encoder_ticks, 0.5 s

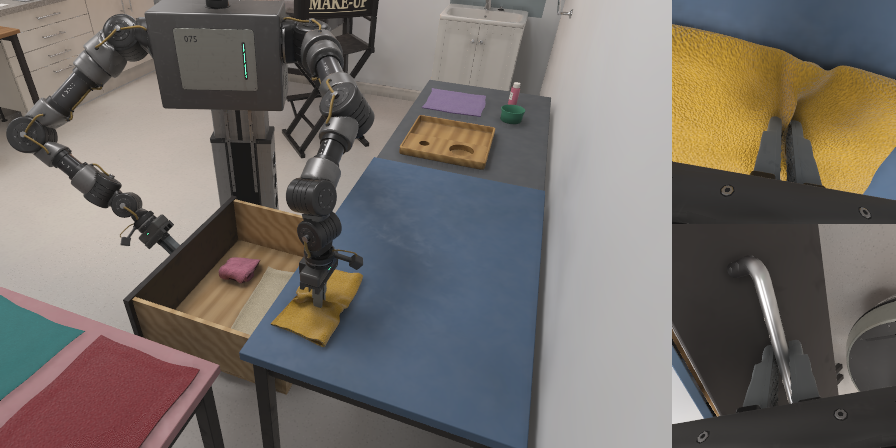R joints 39 47 -102 105 0 -13 -49, 358 -127 730, 27 70 -66, -23 -62 -75, 12. L joints 85 19 -123 51 -59 17 16, 644 301 838, 1 0 -100, 92 -39 1, 7. Torso joints 789. Base. Camera 1477 329 1668, -81 1 -59, -1 100 2
2487,2580,887,3248,2050,1899,1490,12,3013,2260,650,2627,1379,2237,2227,7,789,0,0,2048

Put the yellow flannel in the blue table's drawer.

2484,2585,886,3248,2052,1902,1489,0,3047,2275,642,2679,1369,2238,2251,4,791,0,0,2048
